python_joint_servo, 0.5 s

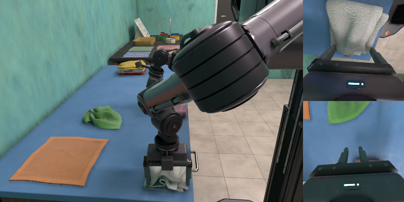R joints -7 -5 8 113 -4 -85 -8, 475 -248 865, 35 2 -94, 5 -100 -1, 32. L joints 71 47 -111 108 -60 -22 59, 355 192 786, -1 0 -100, -100 -5 1, 108. Torso joints 784. Base. Camera 324 715 1285, 12 -91 -41, -99 -12 -4
right.servo_j([-0.127, -0.094, 0.140, 1.979, -0.067, -1.492, -0.146])
right.gripper.move(0.032)
left.servo_j([1.231, 0.827, -1.930, 1.877, -1.039, -0.391, 1.034])
left.gripper.move(0.108)
torso.move(0.784)
base.move(0.000, 0.000, 0.000)

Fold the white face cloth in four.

left.servo_j([1.263, 0.854, -1.907, 1.928, -1.091, -0.377, 1.064])
